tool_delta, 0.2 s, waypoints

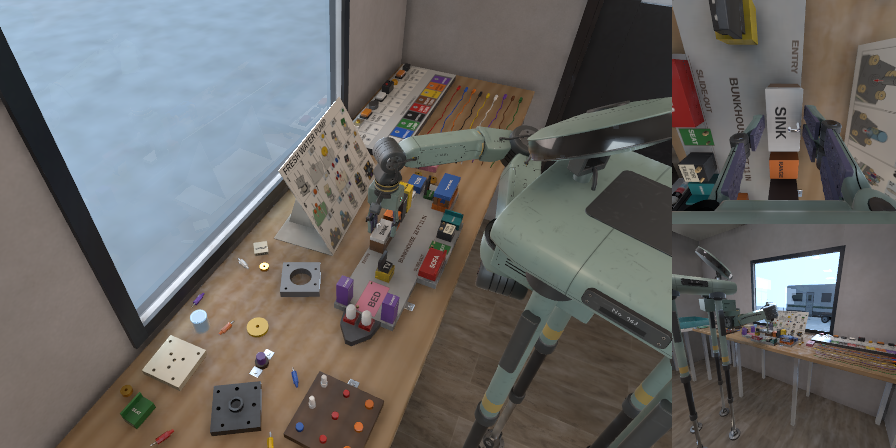R 129 934 978, 0 100 0, -89 0 45, 49. Base. Camera 1814, 0 69 73, 100 0 0

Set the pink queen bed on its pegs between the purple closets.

R499500474500500500500 B500500500
